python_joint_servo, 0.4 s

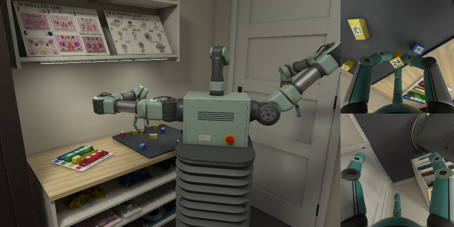R joints -8 133 9 122 -75 81 98, 346 -362 238, 0 0 -100, 0 100 0, 142, tips 0 -82 147, 71 41 147, -71 41 147. L joints 94 88 -90 123 -126 114 -140, 332 449 100, 1 0 -100, -73 -68 0, 25, tips 0 19 145, 20 -9 145, -19 -8 146. Torso joints 291. Base. Camera -1050 -6 584, 95 19 -25, 20 -98 -1
right.servo_j([-0.140, 2.321, 0.166, 2.126, -1.316, 1.406, 1.713])
right.gripper.move(0.142)
right.move_thumb(0.000, -0.082, 0.147)
right.move_index(0.071, 0.041, 0.147)
right.move_middle(-0.071, 0.041, 0.147)
left.servo_j([1.642, 1.536, -1.563, 2.139, -2.191, 1.995, -2.450])
left.gripper.move(0.025)
left.move_thumb(0.000, 0.019, 0.145)
left.move_index(0.020, -0.009, 0.145)
left.move_middle(-0.019, -0.008, 0.146)
torso.move(0.291)
base.move(0.000, 0.000, 0.000)

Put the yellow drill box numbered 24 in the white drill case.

right.servo_j([-0.141, 2.323, 0.172, 2.118, -1.315, 1.416, 1.706])
left.servo_j([1.731, 1.926, -1.578, 2.096, -2.291, 2.135, -2.101])
left.gripper.move(0.010)
left.move_thumb(0.000, 0.017, 0.144)
left.move_index(0.010, -0.006, 0.142)
left.move_middle(-0.009, -0.006, 0.142)
torso.move(0.288)
